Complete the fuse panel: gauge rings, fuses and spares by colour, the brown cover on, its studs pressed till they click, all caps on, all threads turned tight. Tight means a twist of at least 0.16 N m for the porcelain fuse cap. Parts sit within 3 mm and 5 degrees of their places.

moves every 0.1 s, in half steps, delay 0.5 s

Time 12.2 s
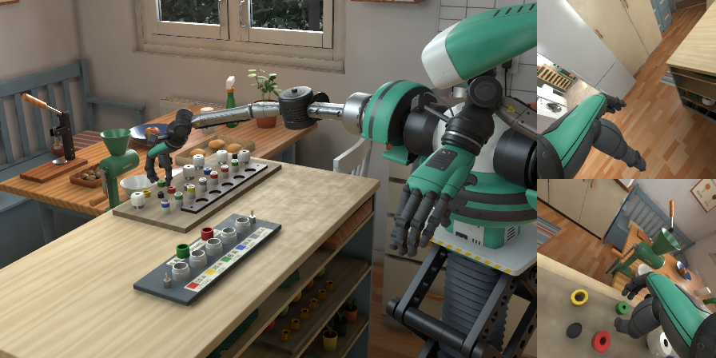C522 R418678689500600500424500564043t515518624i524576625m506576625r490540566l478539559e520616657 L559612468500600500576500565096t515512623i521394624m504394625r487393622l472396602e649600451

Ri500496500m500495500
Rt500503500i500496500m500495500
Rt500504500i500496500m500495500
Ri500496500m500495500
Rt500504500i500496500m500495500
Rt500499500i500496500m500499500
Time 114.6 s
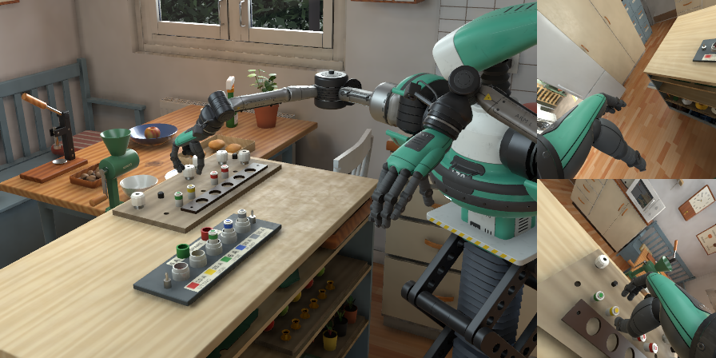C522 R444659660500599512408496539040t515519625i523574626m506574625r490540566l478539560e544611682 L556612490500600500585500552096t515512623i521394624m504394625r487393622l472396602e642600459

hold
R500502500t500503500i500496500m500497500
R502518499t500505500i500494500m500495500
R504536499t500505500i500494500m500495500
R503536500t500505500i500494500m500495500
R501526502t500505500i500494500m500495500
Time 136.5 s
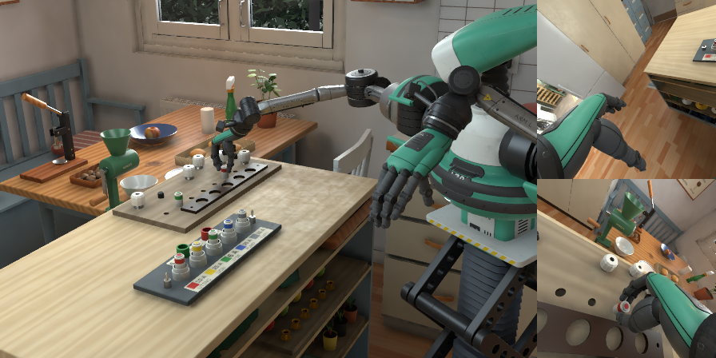C522 R465674703500600500427500568020t516529625i524562626m506565625r490540566l479539559e568613696 L556612490500600500585500552096t515512623i521394624m504394625r487393622l472396602e642600459

R500488500t501514496i499493498m500495498l501500497
R500476497r500500497
R499464486r500500497l501501497e500504500
R499454468t501512497m499494498e497508500
R498454441r500500497l500500498
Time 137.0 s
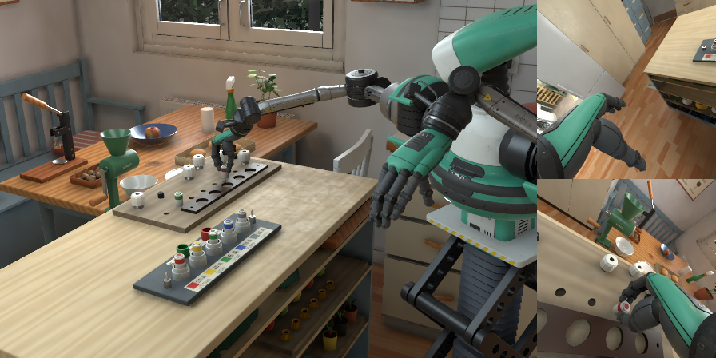C522 R465674703499600500427500568016t515530625i524560626m506562625r490540566l479539559e568613696 L556612490500600500585500552096t515512623i521394624m504394625r487393622l472396602e642600459

R496460418r500500497l500500498
R496472405500500497500
R495476401i498493498r500501497l500501498
R496482398
R495486396500498500500
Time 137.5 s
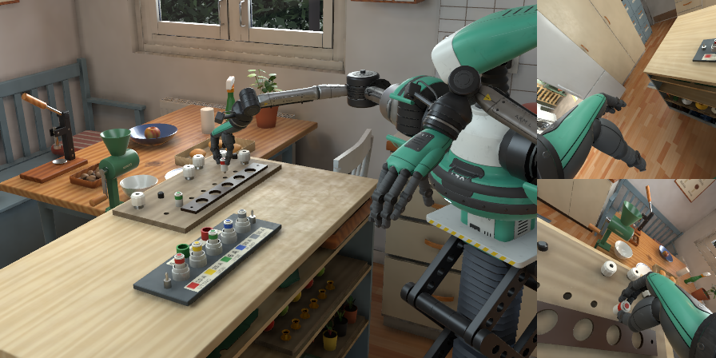C522 R465665698499600500427500568014t515532624i524559626m506562625r490540561l479540555e568614696 L556612490500600500585500552096t515512623i521394624m504394625r487393622l472396602e642601459

R495490396m500494497r500501499l500501499
R496492398
R496494398
R496496395r499501499
R496498395499498498500
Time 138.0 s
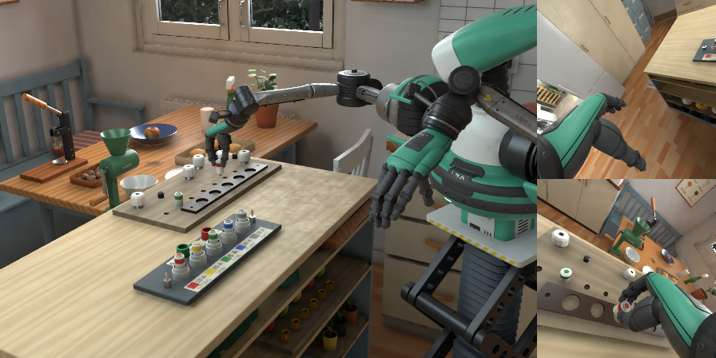C522 R464658671500600500427500568014t515532624i524559626m506562625r490541557l479541552e560613693 L556612490500600500585500552096t515512623i521394624m504394625r487393622l472396602e642600459

R496500398
R496502398e446492448
R496504398
R496504398
R497510402500498500500
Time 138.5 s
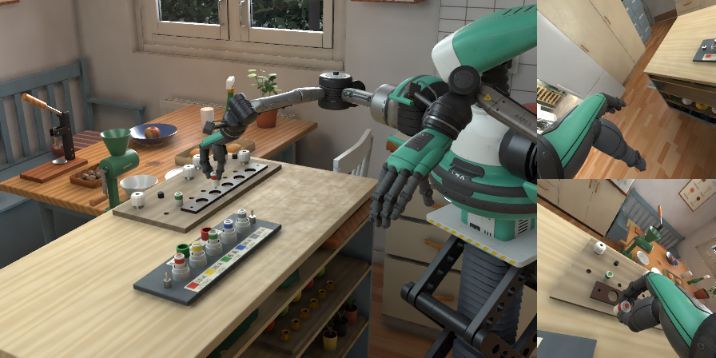C522 R462657643500600500426500568014t515532624i524559626m506562625r490542556l478542551e547612684 L556612490500600500585500552096t515512623i521394624m504394625r487393622l472396602e642600459

R496514418
R497516437
R500516460
R500514480
R500510493
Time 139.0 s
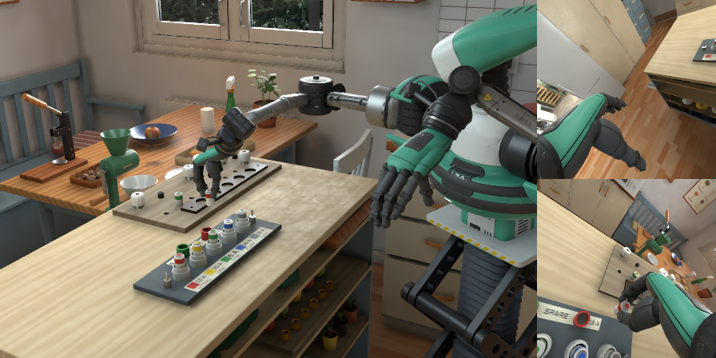C522 R461658615501600500426500567014t515532624i524559626m506562625r490542556l478542551e532611669 L556612490500600500585500552096t515512623i521394624m504394625r487393622l472396602e642600459

hold
hold
hold
hold
hold
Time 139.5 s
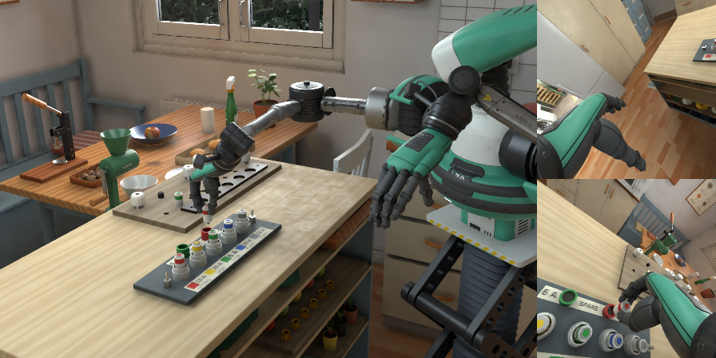C522 R460662602501600500425500567014t515532624i524559626m506562625r490542556l478542551e525612658 L556612490500600500585500552096t515512623i521394624m504394625r487393622l472396602e642600459

R500496500
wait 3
R500508500499500506500
R500514500497500510500
R500516500
R500514500
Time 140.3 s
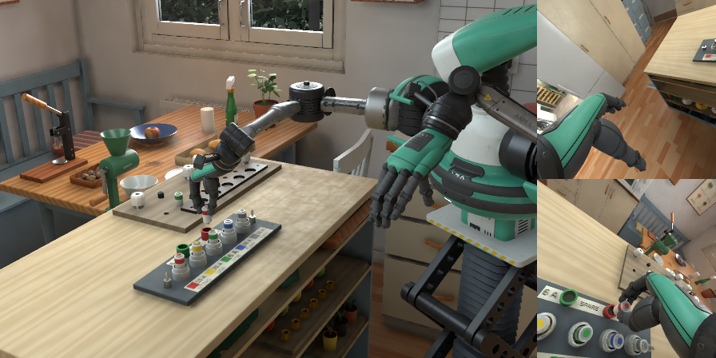C522 R460662602500600500425500567014t515532624i524559626m506562625r490542556l478542551e525612658 L556612490500600500585500552096t515512623i521394624m504394625r487393622l472396602e642600459

R502516499
R502516499
R500516500
R500516500
R501518502
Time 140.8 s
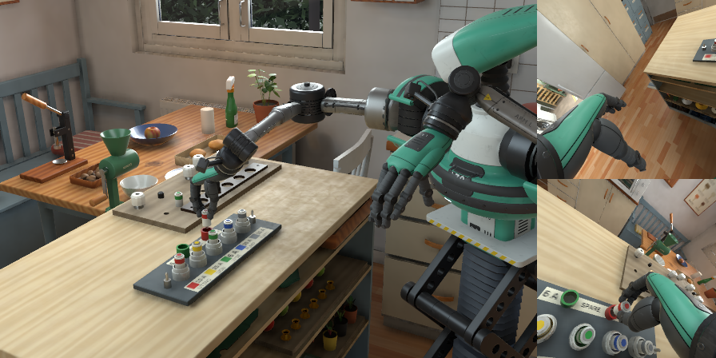C522 R460665602496600499425498567014t515532624i524559626m506562625r490542556l478542551e526613659 L556612490500600500585500552096t515512623i521394624m504394625r487393622l472396602e642600459

R501516502
R500508500
hold
hold
hold
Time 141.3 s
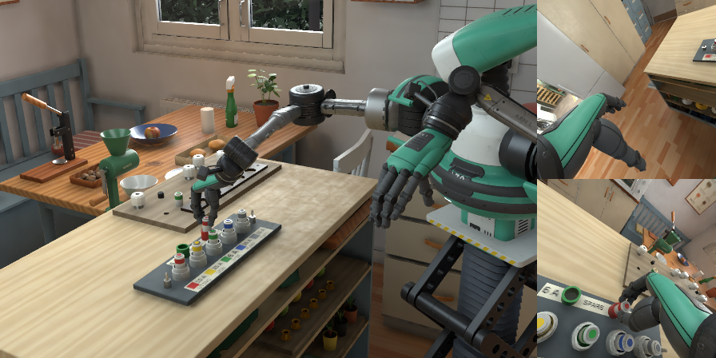C522 R460670602496600499425498567014t515532624i524559626m506562625r490542556l478542551e526615658 L556612490500600500585500552096t515512623i521394624m504394625r487393622l472396602e642600459

R500500500t500506499i499496499m500497499
R500502500t499500500i500499500m500499500
Rt500499500i500501500m500501500
Rt500499500i500502500m500502500
Rt500499500i500503500m500503500
Rt500498500i500503500m500503500
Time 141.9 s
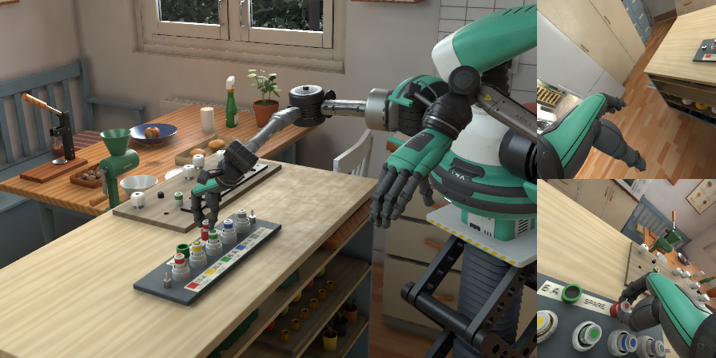C522 R460671602496600499425498567015t515531625i524559626m506562625r490542556l478542551e526615658 L556612490500600500585500552096t515512623i521394624m504394625r487393622l472396602e642600459

Rt501493499i500511499m500508500r500500503l500499501
R500496500t501490499i500513499m500511500r500499504l501498505
R500482500m501507500r500498507l500499504
R500468503t500496500i500504500l500499503
R490460520500494500500r500500503l500500502
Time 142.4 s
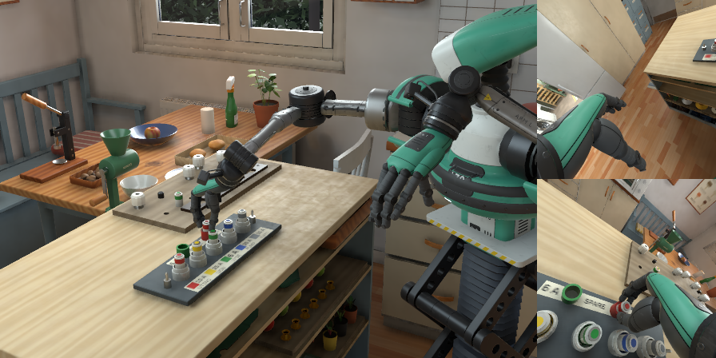C522 R460672602496600499425498567019t514529625i524562626m506564625r490542556l478542551e526615658 L556612490500600500585500552096t515512623i521394624m504394625r487393622l472396602e642600459

R480460543502488499500r500500502
R469468566502486499500r500500502l501500502
R462478579500486500500r500500502
R458486584500486500500r500500502l500500502
R458492584502486499500
